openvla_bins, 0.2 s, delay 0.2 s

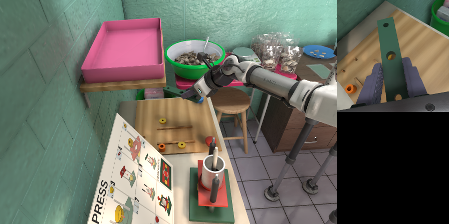R 70 -70 831, -58 27 77, 56 -56 62, 29. Base. Camera 678, -5 -75 -65

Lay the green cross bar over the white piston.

129 132 98 130 149 147 46 128 128 128
